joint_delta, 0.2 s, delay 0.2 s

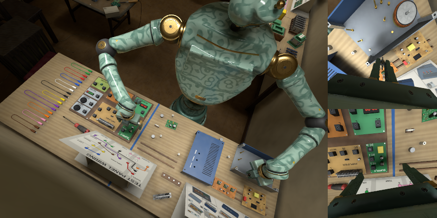R joints 56 62 -75 110 95 -93 75, 394 -313 130, 0 1 -100, 0 100 1, 110. L joints 45 62 -59 99 95 -95 3, 420 376 117, 1 0 -100, 86 52 1, 14. Torso joints 399. Base. Camera 691 -104 1034, -45 -7 -89, -33 94 10

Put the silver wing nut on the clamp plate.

L472568515480517562740487 B500500500
